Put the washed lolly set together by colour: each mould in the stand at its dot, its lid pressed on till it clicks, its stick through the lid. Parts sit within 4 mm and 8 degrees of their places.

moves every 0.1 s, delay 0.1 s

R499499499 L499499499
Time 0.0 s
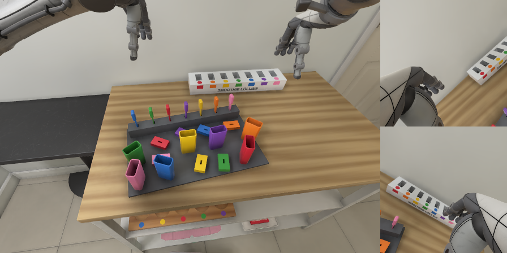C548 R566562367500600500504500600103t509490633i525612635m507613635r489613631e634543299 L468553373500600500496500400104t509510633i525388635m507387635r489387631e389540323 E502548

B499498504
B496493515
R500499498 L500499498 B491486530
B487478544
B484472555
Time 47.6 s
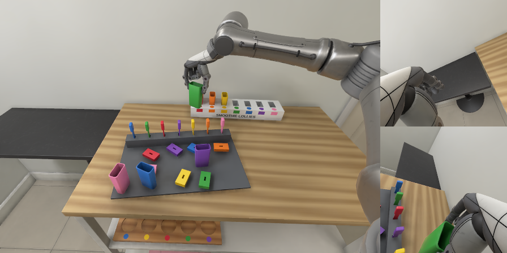C539 R507579406500600500420500559030t513517634i516579635m507548568r489547560e599537342 L377555323500600500532500405104t509510633i525388635m507387635r489387631e348536223 E482539

R538500531501522499500t502530493
R537502531500521500500t501529493
R538503531500521500500t501529493
R538504530501522499500t501530493e500501500
R538506530501522499500t501530493e498501501
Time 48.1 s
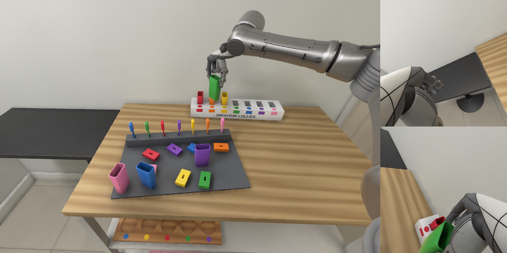C539 R527580424500600499449501586030t513518634i516579635m507548568r489547560e603538339 L377555323500600500532500405104t509510633i525388635m507387635r489387631e348536223 E482539

R537507530501521500500t501530493
R536510530501521500500t501530493
R537513530501521499500t501530493
R535517529501520499500t501530493
R532521527501519499500t501530493
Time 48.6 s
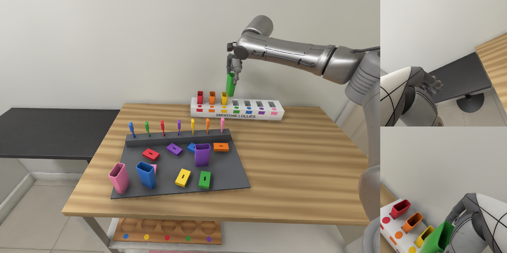C539 R547585440500600500486500599030t513518634i516579635m507548568r489547560e602540340 L377555323500600500532500405104t509510633i525388635m507387635r489387631e348536223 E482539

R526525521500515499500t501530493
R518526514500510499500t501530493e488512507
R510521507501506499500t501530493
R503514502t501530493
R501507499t501530493
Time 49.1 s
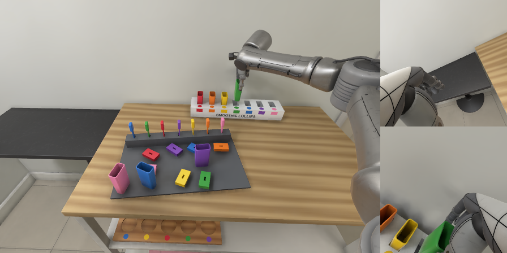C539 R557597449500600500507500600030t513518634i516579635m507548568r489547560e597546343 L377555322500600500532500405104t509510633i525388635m507387635r489387631e348536222 E482539

R500501499t501530493
Rt501530493
Rt501530493
Rt501530493
Rt500530493
R499499498t500530493
Rt500530493
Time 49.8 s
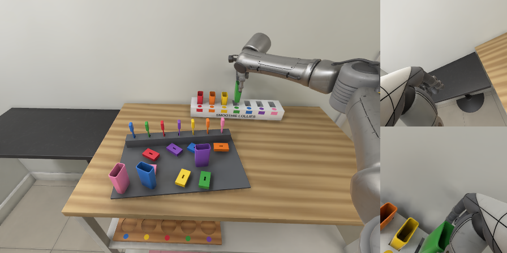C539 R557599449501600500507500600030t513518634i516579635m507548568r489547560e597547344 L377555322500600500532500405104t509510633i525388635m507387635r489387631e348536223 E482539

Rt500530493
R500499499t500530493
Rt500530493
Rt500530493
R500500499500500501500t500530493
R500503500499501501500t500530493
R501506501499501501500t500530493
R500507500t500530493
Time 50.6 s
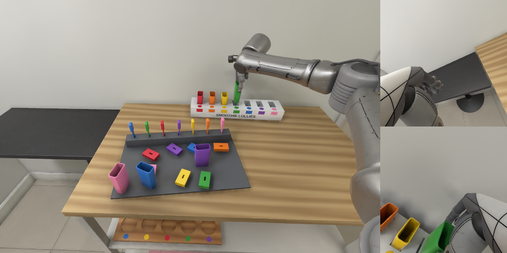C539 R557599449500600499507501600030t513518634i516579635m507548568r489547560e596547344 L377555322500600500532500405104t509510633i525388635m507387635r489387631e348536223 E482539

R500508499t500530493
R501508498t500530493
R501506499t500530493
R500503499t500530493
Rt500530493
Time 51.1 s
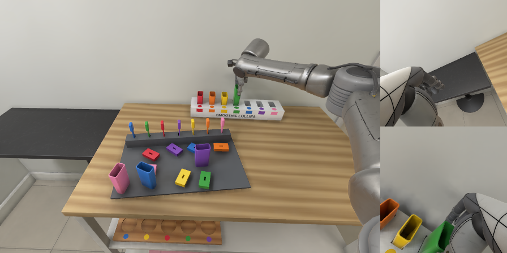C539 R557604450499600499508501600030t513518634i516579635m507548568r489547560e596550344 L377555322500600500532500405104t509510633i525388635m507387635r489387631e348536223 E482539

Rt500530493
Rt499530493
R501502499t499530493
R501510499t499530493
R500518499t499530493
R500521498t499530493
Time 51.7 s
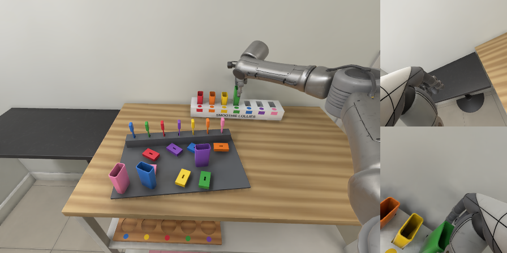C539 R557606450499600499508501600030t513518634i516579635m507548568r489547560e596551344 L377555322500600500532500405104t509510633i525388635m507387635r489387631e348536223 E482539

R500518498t499530493
R500512499t499530493
R500506499t499530493
R500501499t499530493
Rt499530493
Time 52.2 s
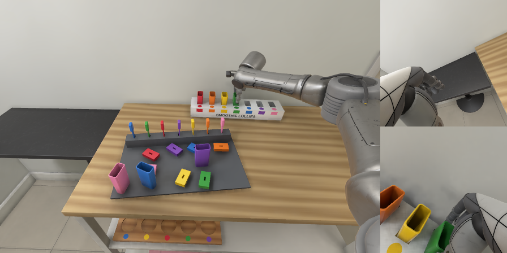C539 R557615450499600499508501600030t513518634i516579635m507548568r489547560e595555344 L377555322500600500532500405104t509510633i525388635m507387635r489387631e348536223 E482539

Rt499530493
Rt499530493
Rt499516497i502485497
Rt500501500i500499500
R500498499t500499500i500501500
hold
Rt500499500i500501500
R501497498
Rt499496500i500504500m500500501
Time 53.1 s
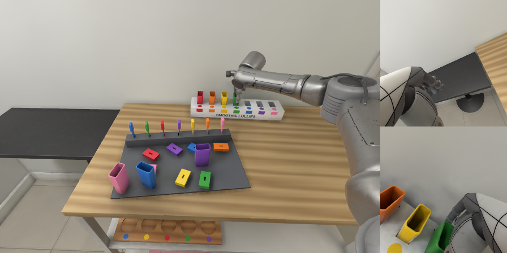C539 R557614450499600499508501600034t513515634i516582635m507548568r489547560e595555344 L377555322500600500532500405104t509510633i525388635m507387635r489387631e348536223 E482539

R500497499t499494500i500508500m500499506r500498505
R500493499t499493500i501511500r500497507
R500486499t499492500i501511500m500500506r500497507
R498480496500499500500t498492500i500510500m500500506r500499506e499488501
R494477491500498500500m500500506
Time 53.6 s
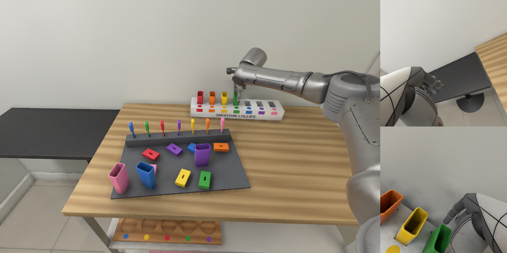C539 R557610450499600499508501600049t511506634i516595635m507548575r489543568e596554344 L377555322500600500532500405104t509510633i525388635m507387635r489387631e348536222 E482539

R487476482500495500500
R477480471500491500500i500501500r500500501
R470485462500488500500
R466490457499487500500
R464492455499486500500
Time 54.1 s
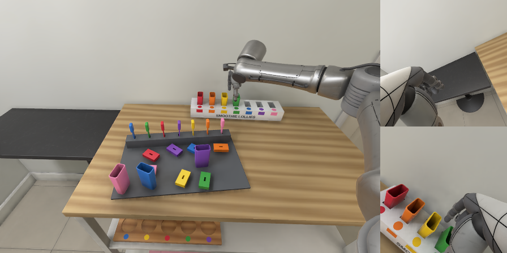C539 R546601436500600500493500600056t511502634i516600635m507547580r489543571e603548341 L377556322500600500532500405104t509510633i525388635m507387635r489387631e348536222 E482539

R463494455499486500500e508492494
R463496455499486501500
R463496455499486501500
R464497455499486500500
R464498455499486500500
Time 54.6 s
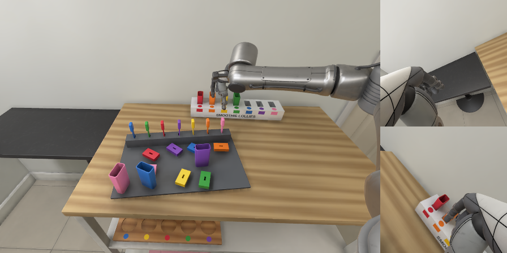C539 R527598413500600500468500595056t511502634i516600635m507547580r489543571e608544337 L377555323500600500532500405104t509510633i525388635m507387635r489387631e348536223 E482539

R464499456499486501500
R463500455499486501500e494498504
R463500455499486500500
R463500455499486500500
R464501456499486500500
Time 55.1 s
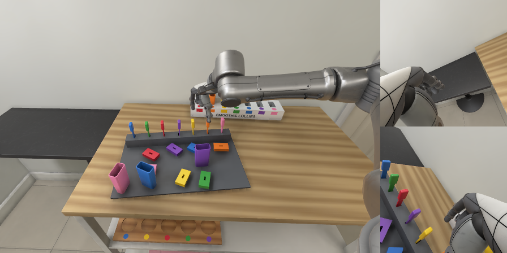C539 R507598390501600500446500584056t511502634i516600635m507547580r489543571e607543338 L377555323500600500532500405104t509510633i525388635m507387635r489387631e348536223 E482539

R464501455499486501500
R464501455500486501500
R464502456500486500500
R464503456499486500500e475506514
R464503456499486500500e472506514
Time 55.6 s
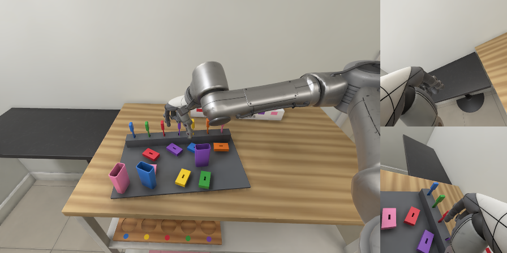C539 R488599366501600500426500567056t511502634i516600635m507547580r489543571e598547343 L377555323500600500532500405104t509510633i525388635m507387635r489387631e348536223 E482539

R465504456500486501500e471508513
R466505457500487501500e469510513
R469505461499488500500e468507512
R474505467500490500500
R482506476500492501500
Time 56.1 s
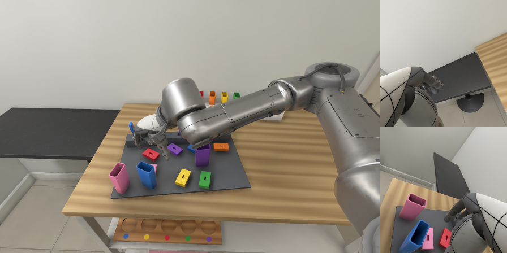C539 R470601344501600500412501548056t511502634i516600635m507547580r489543571e582550350 L377555323500600500532500405104t509510633i525388635m507387635r489387631e348536223 E482539

R490506485500495501500
R496504493
R499501497
R501500499
hold
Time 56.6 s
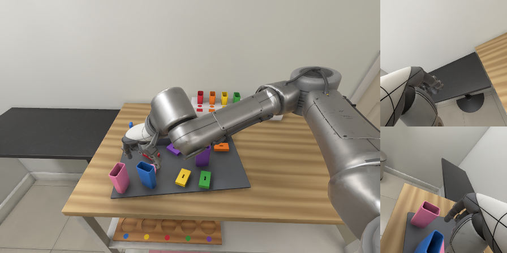C539 R466604339500600501410500543056t511502634i516600635m507547580r489543571e575553352 L377555323500600500532500405104t509510633i525388635m507387635r489387631e348536223 E482539

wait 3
R502499500
hold
R502500500
hold
hold
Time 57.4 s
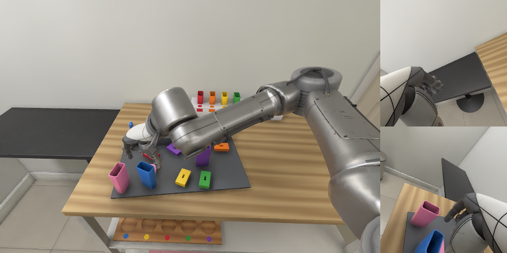C539 R466604339500600500410500543056t511502634i516600635m507547580r489543571e575553352 L377555323500600500532500405104t509510633i525388635m507387635r489387631e348536223 E482539

R502507499t500501500i500498500
R502515499499499500500t501504500i500495500
R502520499t501508500i500492500
R502521500t501510500i500490500
R501517499t502511500i500489500
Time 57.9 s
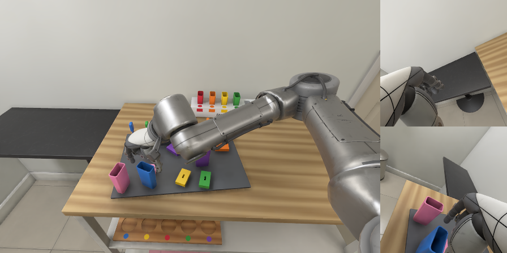C539 R466609339500600500409501542049t511505634i516595635m507547580r489543571e576557351 L377555323500600500532500405104t509510633i525388635m507387635r489387631e348536223 E482539

R501510499t502510500i500489500
R501504499t501510500i500489500
R501500499t501508500i500489500
R502491500t500501499i501495499
R504481502500501500500t500512498i502485497m500500498r500501498
